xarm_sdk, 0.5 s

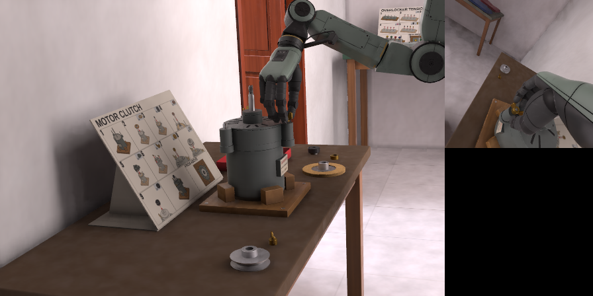R 392 300 229, 0 0 -100, -6 100 0, 32, tips 19 31 148, 31 82 150, 8 82 150, -13 48 79. Camera -480 1599 539, 62 -75 -24, -78 -63 -7
arm.set_servo_cartesian([391.8, 300.2, 229.1, 179.8, 0.1, -176.7])
arm.set_gripper_position(235)
arm.move_thumb(19.2, 30.8, 148.3)
arm.move_index(30.8, 81.9, 149.9)
arm.move_middle(7.9, 81.6, 149.8)
arm.move_ring(-13.3, 48.4, 79.4)

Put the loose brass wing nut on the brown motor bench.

arm.set_servo_cartesian([390.3, 299.8, 228.6, 179.9, 0.0, -176.6])
arm.set_gripper_position(169)
arm.move_thumb(19.2, 34.8, 148.3)
arm.move_index(30.8, 76.9, 149.9)
arm.move_middle(7.9, 76.6, 149.8)
arm.move_ring(-13.3, 48.4, 79.5)
